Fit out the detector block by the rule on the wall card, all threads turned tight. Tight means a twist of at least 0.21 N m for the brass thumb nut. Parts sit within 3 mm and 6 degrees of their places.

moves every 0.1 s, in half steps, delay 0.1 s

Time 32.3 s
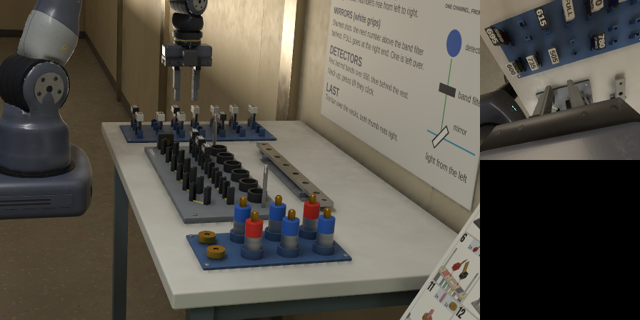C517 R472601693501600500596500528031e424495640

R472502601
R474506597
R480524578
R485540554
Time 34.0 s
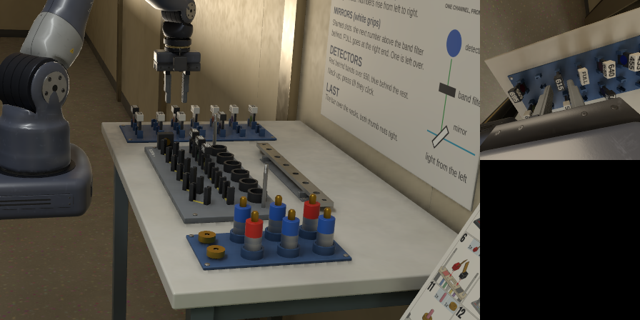C517 R465609720500600500596500528031e428504660

R498514498
R498528496500502502500
R500532496
R500528498
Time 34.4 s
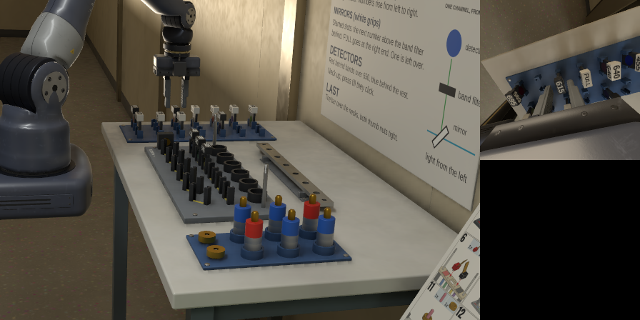C517 R465613720500600500596500528031e429505661

R500516498
hold
hold
R498498498500500498469
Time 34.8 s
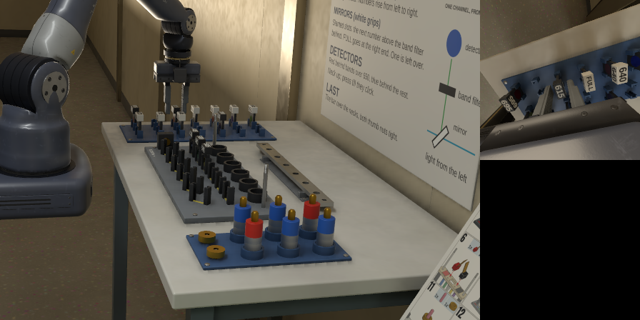C517 R465617720499600500596500528031e430506663

hold
R500498498500500500500
hold
hold
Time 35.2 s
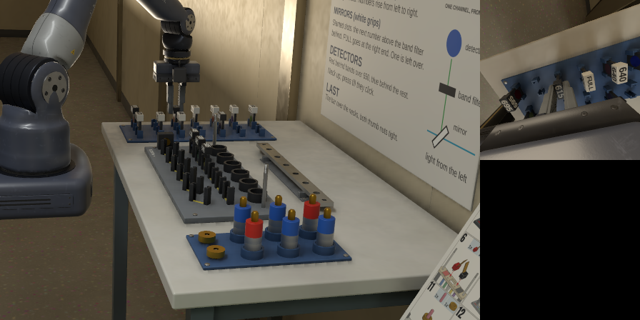C517 R465616720500600500596500528015e430506663

hold
R498476498
R498450498
R500420496
R504402486
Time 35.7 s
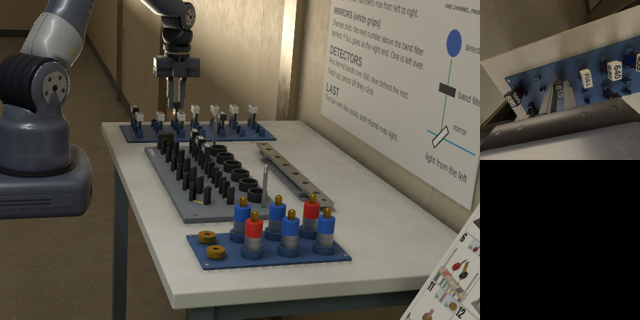C517 R465612720500600500596500528015e429505661

R511408460
R518428432
R524460409
R526484397
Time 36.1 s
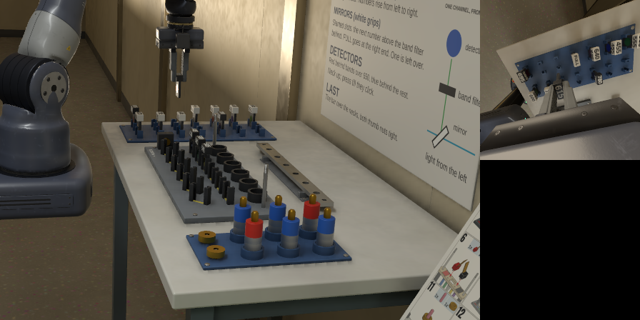C517 R468593712500600500596500528015e424498649

R528496393
R530498391
R530500393
R530500391
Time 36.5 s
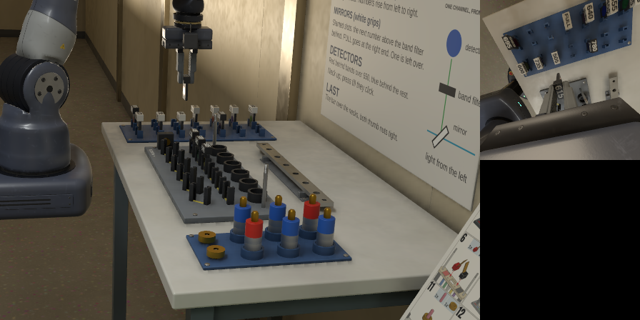C517 R473591689500600501596500528015e421493636

R530500391
R528500391
R530500391
R530498391
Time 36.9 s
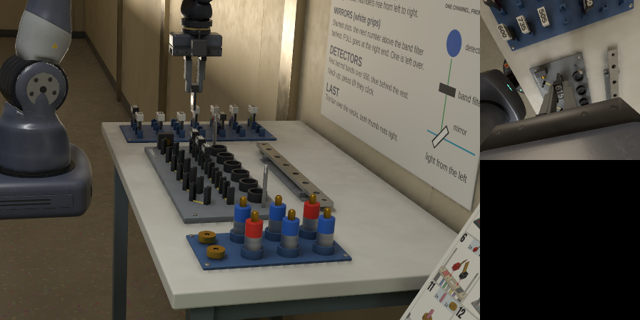C517 R480591666500600501596500528015e417491627

R530500393
R530500391
R530500391
R530502393
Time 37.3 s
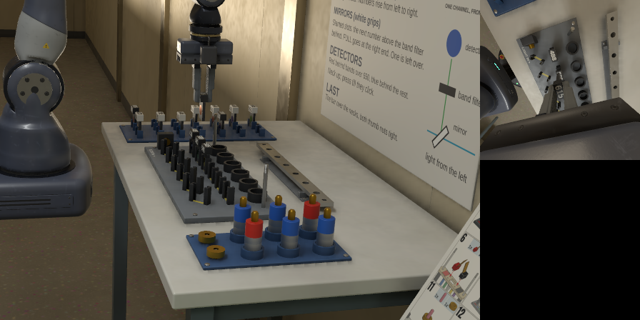C517 R486591643500600501596500528015e416491622

R530512393
R528524401
R520544428
R513560458
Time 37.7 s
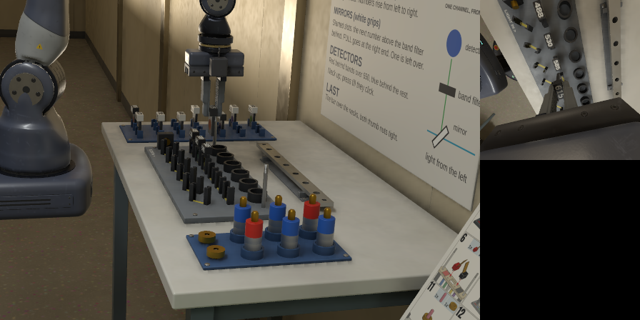C517 R492594621500600502596500527015e420491619

R506554482
R502534494
R500514500
R500504500
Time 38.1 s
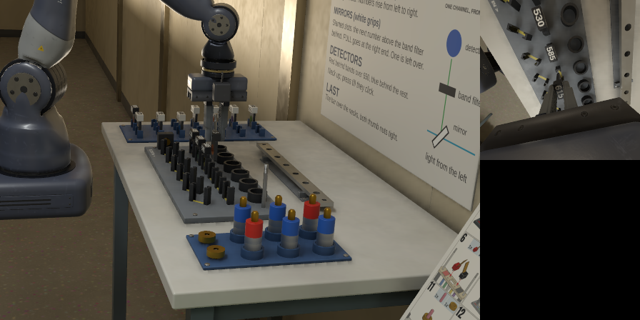C517 R493604615500600501596500528015e427493617

hold
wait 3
R498500502
hold
hold
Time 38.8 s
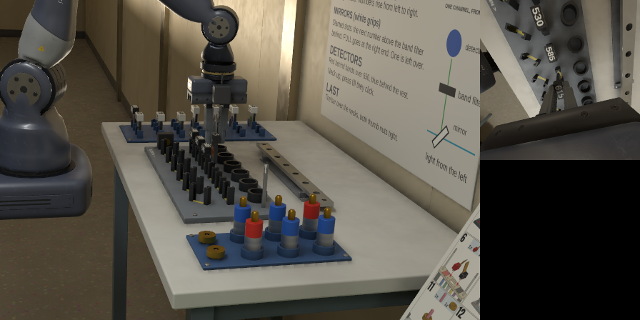C517 R493605615500600501596500527015e428493617

hold
R500504500
R500508500
R498516500
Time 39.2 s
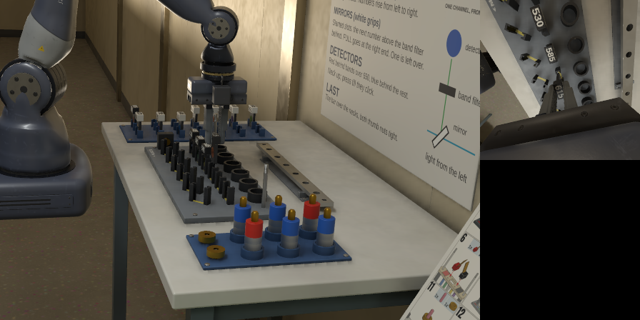C517 R493606616500600501596500527015e428493617

R498522498
R500530498
R500538500
R498532500
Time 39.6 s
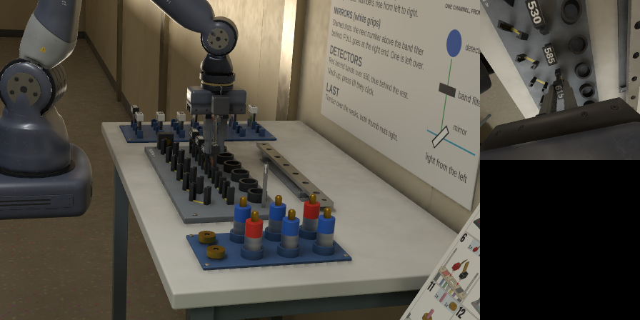C517 R493611615500600501596500527015e431494617

R498522500
hold
R498502500
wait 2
R498502500500500500516
